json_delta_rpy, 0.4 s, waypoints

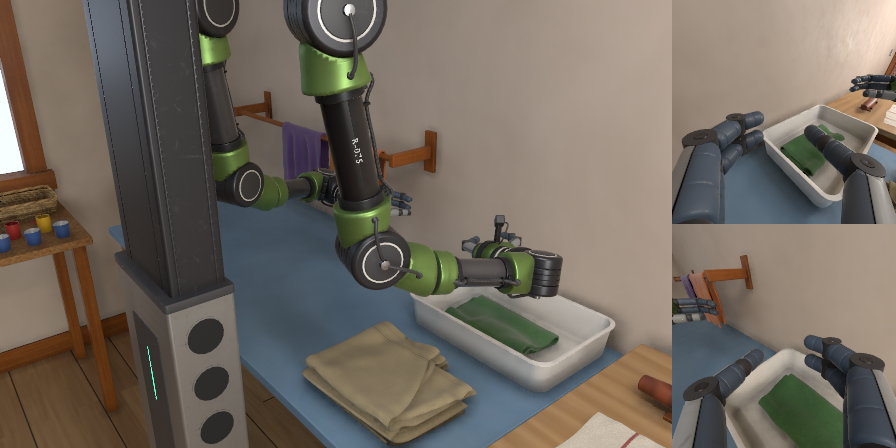R 557 -140 269, 71 69 -15, 70 -72 3, 44, tips 0 -31 146, 12 30 147, -12 30 147. L 556 139 269, 72 -68 -15, -69 -72 -2, 44, tips 0 31 145, 12 -30 146, -12 -30 147. Base. Camera -424 -917 811, 54 75 -38, 81 -59 -3

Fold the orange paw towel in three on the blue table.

{"right": {"position": {"x": -0.8, "y": 1.8, "z": 0.2}, "rotation": {"roll": 1.6, "pitch": 0.5, "yaw": 0.1}, "thumb": {"thumb_x": 0.0, "thumb_y": -0.3, "thumb_z": 0.0}, "index": {"index_x": 0.0, "index_y": 0.3, "index_z": 0.1}, "middle": {"middle_x": 0.0, "middle_y": -0.1, "middle_z": 0.1}}, "left": {"position": {"x": -0.9, "y": 2.8, "z": -0.4}, "rotation": {"roll": -1.6, "pitch": 0.3, "yaw": 0.0}, "thumb": {"thumb_x": 0.0, "thumb_y": 0.3, "thumb_z": 0.0}, "index": {"index_x": 0.0, "index_y": -0.4, "index_z": 0.1}, "middle": {"middle_x": 0.0, "middle_y": -0.3, "middle_z": 0.3}}, "base": {"forward": -0.1, "left": 0.1, "turn_left": 0.0}}
